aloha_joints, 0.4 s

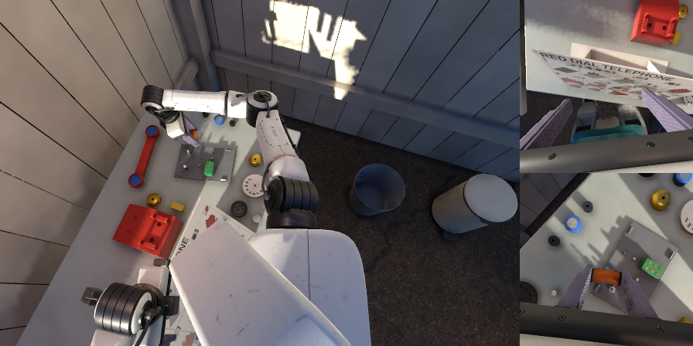R joints 25 68 -20 81 -115 106 -19, 358 -567 88, -23 -7 -97, -29 96 0, 51. L joints 111 8 -83 106 -67 94 -80, 303 -33 318, 0 0 -100, 0 -100 0, 128. Torso joints 389. Base. Camera 103 -60 1058, 2 -36 -93, -100 -3 -1
[1.945, 0.140, -1.440, 1.851, -1.163, 1.635, -1.393, 1.00, 0.436, 1.187, -0.353, 1.414, -2.004, 1.855, -0.323, 0.40, 0.389, 0.000, 0.000, 0.000]

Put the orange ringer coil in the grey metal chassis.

[1.944, 0.140, -1.441, 1.852, -1.164, 1.634, -1.392, 1.00, 0.427, 1.200, -0.479, 1.518, -1.850, 1.811, 0.189, 0.32, 0.390, 0.000, 0.000, 0.000]
